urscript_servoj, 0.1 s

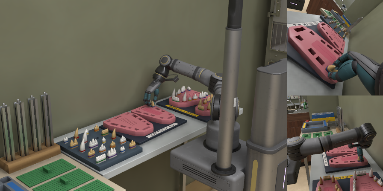R joints 57 89 98 64 -56 88 -77, 539 -84 849, 1 2 -100, 7 100 2, 11, tips 13 28 105, 17 51 105, 3 51 105. Torso joints 466. Base. Camera -822 1307 1605, 67 -66 -34, -70 -71 0
servoj([0.9899, 1.5572, 1.7086, 1.1188, -0.9731, 1.5425, -1.3416])
rq_move(220)
set_thumb([0.013, 0.028, 0.105])
set_index([0.017, 0.051, 0.105])
set_middle([0.003, 0.051, 0.105])
set_torso([0.466])
set_base([0.000, 0.000, 0.0000])

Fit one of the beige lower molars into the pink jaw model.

servoj([0.9856, 1.5555, 1.7092, 1.1125, -0.9715, 1.5444, -1.3425])
rq_move(214)
set_thumb([0.013, 0.026, 0.105])
set_index([0.017, 0.053, 0.105])
set_middle([0.003, 0.053, 0.105])
set_base([0.000, 0.000, -0.0001])
